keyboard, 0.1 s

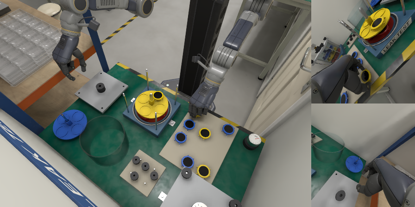R -296 517 471, 7 100 -5, -57 0 -82, 22, tips 15 21 125, 15 72 126, 6 44 74, -10 40 66, -21 40 59. L 161 667 393, 11 99 -11, 72 0 70, 27, tips 15 -16 124, 15 -74 126, 6 -43 75, -10 -40 66, -21 -39 59. Base. Camera 691, -1 84 54, 100 2 0

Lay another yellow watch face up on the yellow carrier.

R> x1 L> x16 thumb 0 -5 -1 index 1 4 -1 middle 0 0 -1 ring 0 0 -1 little 0 0 -2
